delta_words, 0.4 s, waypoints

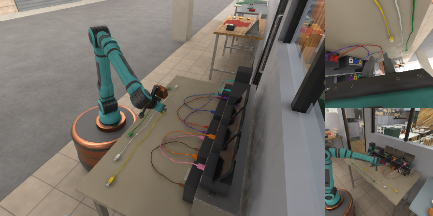R 10 666 894, 47 68 57, -78 1 63, 27. Camera 783, 1 60 80, 100 -1 0

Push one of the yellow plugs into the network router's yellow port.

R left 7 down 25 away 86 ccw 14
